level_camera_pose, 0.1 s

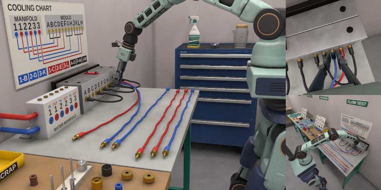R -142 323 1422, -34 94 11, 29 -1 96, 23. Base. Camera 398, -1 28 96, 100 3 0
R465581606466594511529499596023 B500500500

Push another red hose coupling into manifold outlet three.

R465580606466594510528499596031
